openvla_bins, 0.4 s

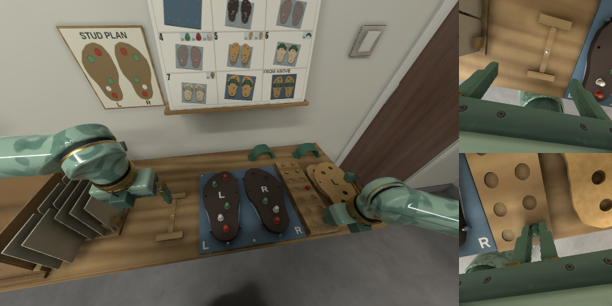R 315 208 480, -4 54 84, 99 -10 11, 13. L -222 130 405, -1 63 77, 99 -11 10, 110. Base. Head 0 43. Camera 508, 0 -74 -68

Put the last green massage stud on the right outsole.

105 90 121 128 128 128 0 128 128 128 128 128 128 255 128 128 128 128 128
